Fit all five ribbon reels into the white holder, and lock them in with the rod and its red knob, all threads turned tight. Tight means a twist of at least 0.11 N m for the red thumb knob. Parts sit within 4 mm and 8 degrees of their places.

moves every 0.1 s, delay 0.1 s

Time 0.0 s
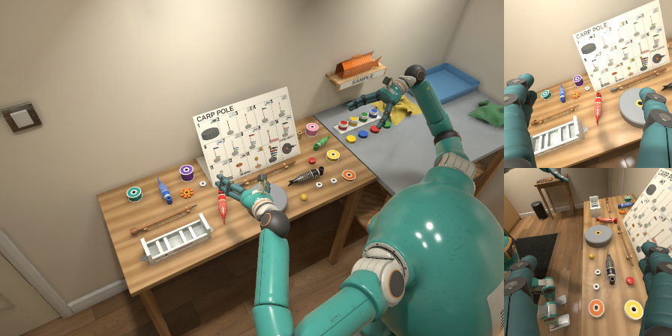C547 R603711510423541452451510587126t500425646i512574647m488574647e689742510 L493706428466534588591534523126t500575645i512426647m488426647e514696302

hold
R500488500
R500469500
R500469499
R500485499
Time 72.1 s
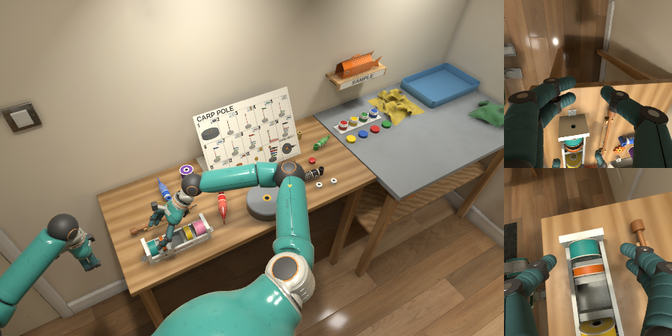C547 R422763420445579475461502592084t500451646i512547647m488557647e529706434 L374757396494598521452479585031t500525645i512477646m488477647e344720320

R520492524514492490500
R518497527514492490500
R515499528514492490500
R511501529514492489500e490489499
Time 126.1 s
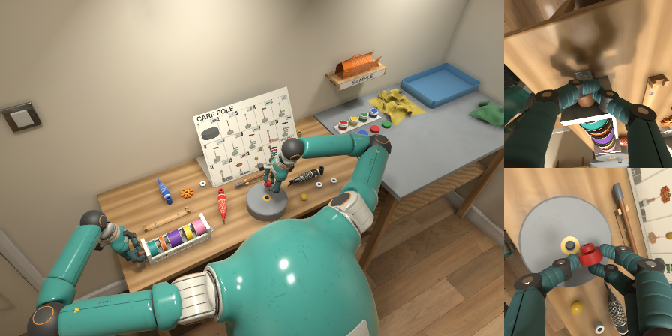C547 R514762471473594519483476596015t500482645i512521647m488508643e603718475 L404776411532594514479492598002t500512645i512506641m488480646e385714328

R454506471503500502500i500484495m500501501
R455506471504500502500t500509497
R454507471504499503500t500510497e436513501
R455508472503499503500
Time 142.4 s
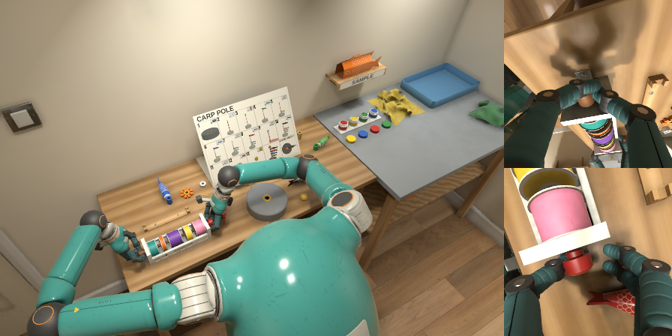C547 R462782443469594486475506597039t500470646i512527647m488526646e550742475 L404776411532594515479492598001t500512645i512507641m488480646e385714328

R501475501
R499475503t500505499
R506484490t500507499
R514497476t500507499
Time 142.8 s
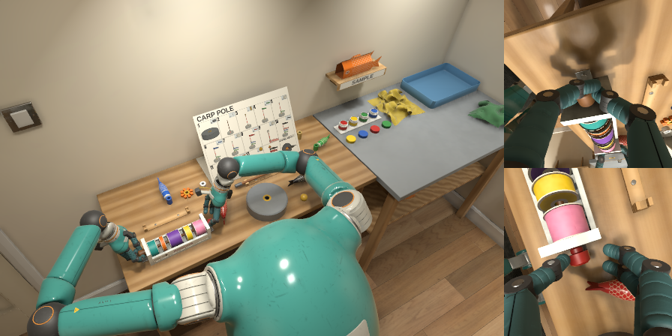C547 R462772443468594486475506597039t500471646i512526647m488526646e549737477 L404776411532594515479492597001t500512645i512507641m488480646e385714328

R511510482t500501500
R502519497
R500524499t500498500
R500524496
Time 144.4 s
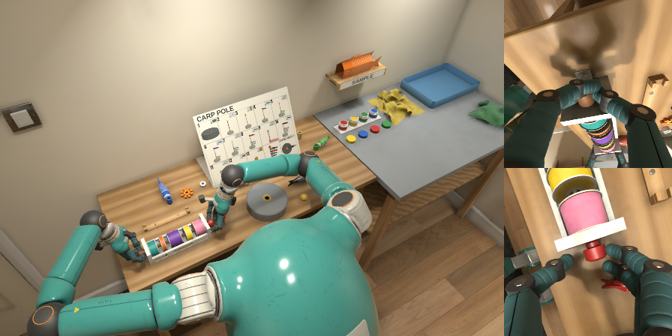C547 R465777438468594487476505597037t500473645i512529647m488526646e550739476 L404776411532594515479492598001t500512645i512507641m488480646e385714328

R492514509
R485502525
R491490519
R500481504
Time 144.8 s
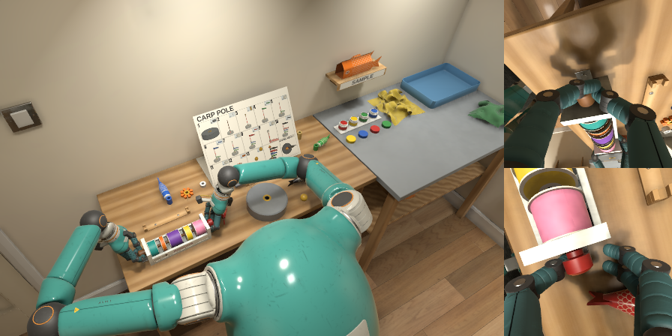C547 R462782443469594486475506597038t500471646i512526647m488526646e550742475 L404776411532594515479492598001t500512645i512507641m488480646e385714328

R501475502
R499474503t500505499 Lt500476487m500526489
R506484490t500507499
R514497475t500507499
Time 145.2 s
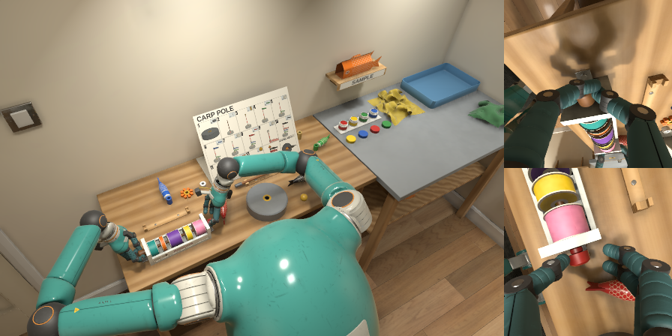C547 R462772443468594486475506597039t500470646i512526647m488526646e549737477 L404776411532594515479492597001t500512645i512507641m488480646e385714328

R511510482t500502500
R502519498t500499500e504507498
R500525499i500499500
R501524495
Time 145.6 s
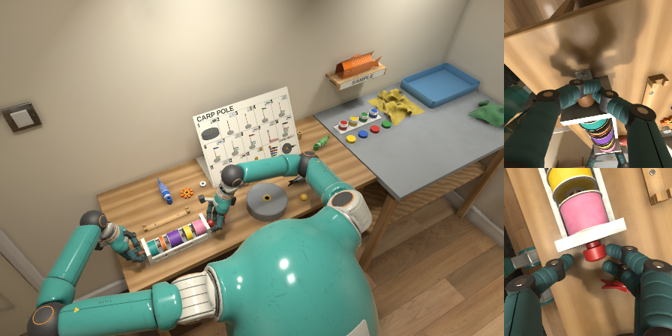C547 R465777438468594487476505597037t500473645i512529647m488526646e550739476 L404776411532594515479492598001t500512645i512507641m488480646e385714328

R499508499i500496499
R495492508
R495487511
R498489508501500500500i500499500
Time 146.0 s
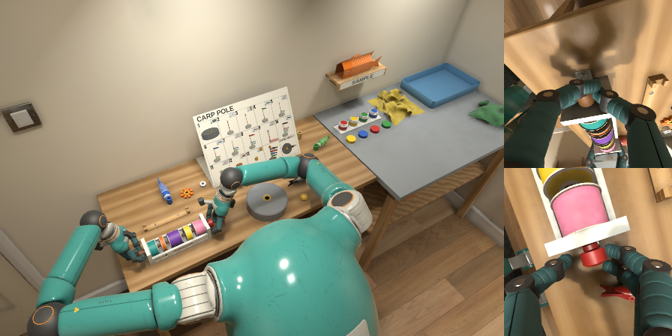C547 R464779439468594486475506597037t500473645i512527646m488526646e551741476 L404776411532594515479492598001t500512645i512507641m488480646e385714328

R500494503506500503500
R500498500512500506500
R501501498515500508500
R501501498515500509500
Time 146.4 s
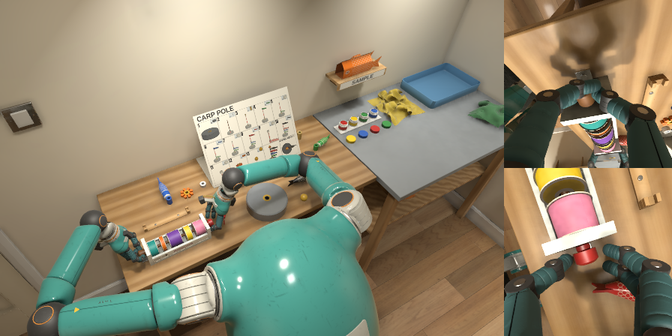C547 R464777440463593497475493597037t500472645i512526646m488526646e551739476 L404776411532594515479492598001t500512645i512507641m488480646e385714328

R501502498515500508500
R501501499515500508500
R500501498515500508500
R501501498515500508500e497503498
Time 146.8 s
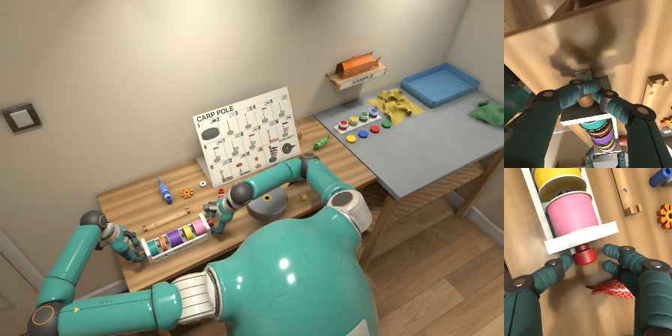C547 R464777440451585517478469592037t500472645i512526646m488526646e551740476 L404776411532594515479492598001t500512645i512507641m488480646e385714328

R501501498515500508500
R501501499515500508500
R500502499515500509500
R500501499514500508500
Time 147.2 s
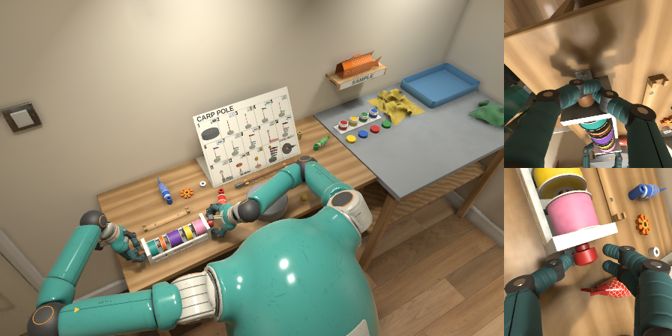C547 R464777440441573535483446583037t500472645i512526646m488526646e550743474 L404776411532594515479492598001t500512645i512507641m488480646e385714328

R501500499508500505500
hold
hold
hold
R501500498t500508500i500492500m500492500
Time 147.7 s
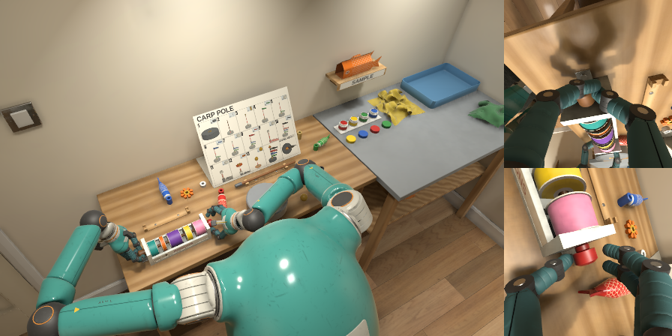C547 R464777440437565542487438577037t500472645i512526646m488526646e549746473 L404776411532594515479492598001t500512645i512507641m488480646e385714328

R502499496501500500500t500512500i500488500m500489500
Rt500508500i500493500m500492500 L501501500501500500500
Rt500504498i500498499m500498499 L501501500503500501500
Rt500514493i500490495m500493496 L501500499504500502500
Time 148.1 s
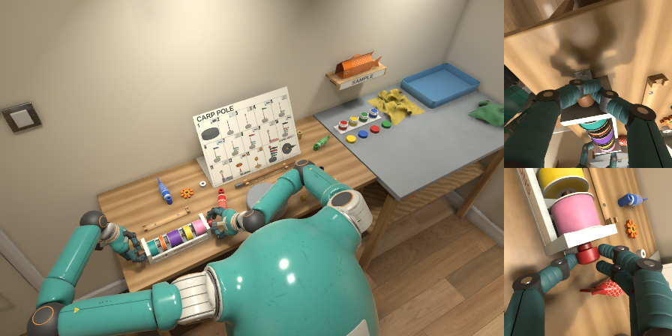C547 R465777439437565542487437576023t500479646i512520647m488517646e549746473 L404776411532594516479491597001t500512645i512507641m488480646e385714328

R500499500499500499500t500524487i500482491m500486493 L501500499505500503500
R500499501493500496500t500524488i500481492m500486494e501492504 L501501499507500504500
R500497502487500493500t500525488i500477491m500488496 L501501499508500504500
R500496503484500492500t500523490i500476491m500494499 L501501499508500505500
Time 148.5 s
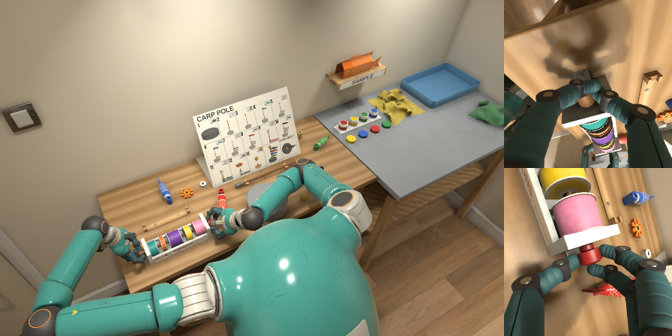C547 R464777439438568539485441579014t500482643i512521646m488506640e548745473 L404776411528593522480483596001t500512645i512507641m488480646e386710324

R500497503484500491500t500523489i500475490 L501501499508500505500
R499497503484500491500 L501501499509501505500
R499497503483500491500m500498499e503489505 L501501499509501505500
R499497504483500491500 L501502500508500504500
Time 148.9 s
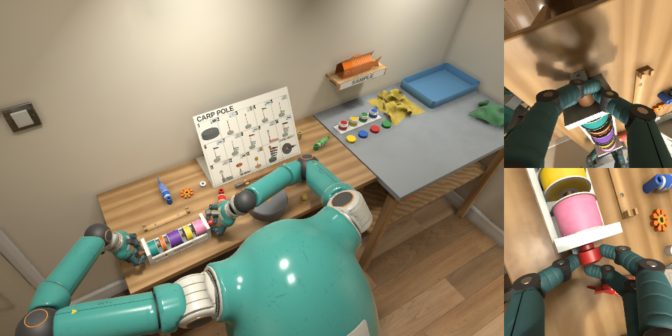C547 R464777439450584519478466591012t500482644i512521646m488502640e550742475 L404775411521592534482469593001t500512645i512507641m488481645e388701320

R499498504483500491500 L501503500506500503500
R499498504483500491500 L501503500505500503500
R499498504483500491500
R499498504483500491500 L501503501502500501500t500475486m500524491
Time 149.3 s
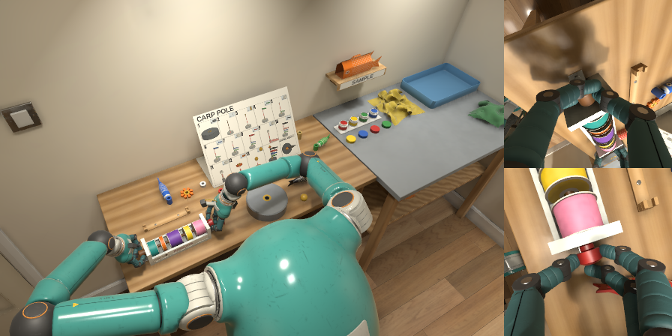C547 R464777439462592497475492596012t500482644i512521646m488502640e551739476 L404775410517590541484461591001t500512645i512507641m488481645e391692319

R499498504483500491500
R499498503483500491500t500523489i500475491m500497498
R499498504483500490500
R499499504483500490500
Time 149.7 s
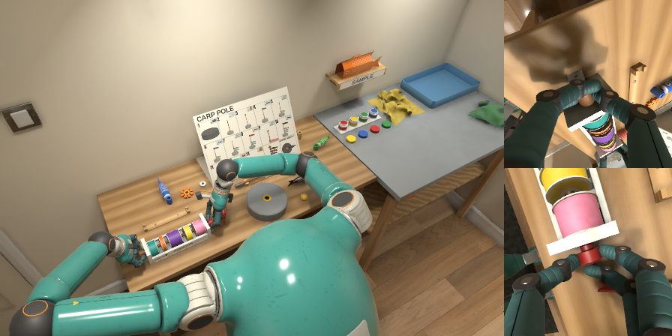C547 R464776440475593475476519595011t500483644i512521646m488502640e549739476 L404775410516589542484460590001t500512645i512507641m488481645e391690319

R499501503484501491500t500523489i500473489m500497499
R499501503484501491500
R499501503484500491500
R499502501489500494500
